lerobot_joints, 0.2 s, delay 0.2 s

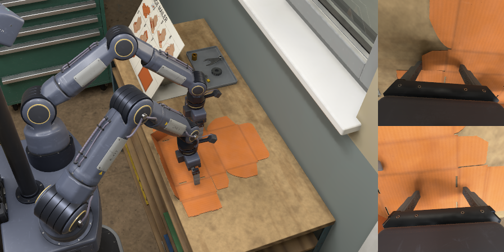R joints -36 63 -23 88 -1 33 26, 514 -15 836, 12 0 -99, -2 -100 0, 110. L joints -5 61 -5 69 -18 52 13, 594 164 841, 0 -3 -100, -1 -100 3, 95. Torso joints 541. Base. Camera 122 -951 2210, 25 62 -75, 94 -34 3
{"right_j1.pos": -36.3, "right_j2.pos": 62.8, "right_j3.pos": -23.0, "right_j4.pos": 88.2, "right_j5.pos": -1.3, "right_j6.pos": 33.3, "right_j7.pos": 25.8, "right_grip.pos": 100, "left_j1.pos": -4.7, "left_j2.pos": 61.0, "left_j3.pos": -4.6, "left_j4.pos": 69.1, "left_j5.pos": -18.0, "left_j6.pos": 52.3, "left_j7.pos": 13.1, "left_grip.pos": 87, "t1.pos": 541.0, "forward.pos": 0.0, "left.pos": 0.0, "turn_left.pos": 0.0}

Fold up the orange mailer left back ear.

{"right_j1.pos": -35.7, "right_j2.pos": 64.2, "right_j3.pos": -22.7, "right_j4.pos": 88.1, "right_j5.pos": -1.4, "right_j6.pos": 31.8, "right_j7.pos": 25.4, "right_grip.pos": 100, "left_j1.pos": -6.1, "left_j2.pos": 58.7, "left_j3.pos": -3.7, "left_j4.pos": 69.2, "left_j5.pos": -17.0, "left_j6.pos": 54.8, "left_j7.pos": 13.4, "left_grip.pos": 85, "t1.pos": 539.9, "forward.pos": -0.1, "left.pos": -0.1, "turn_left.pos": 0.0}
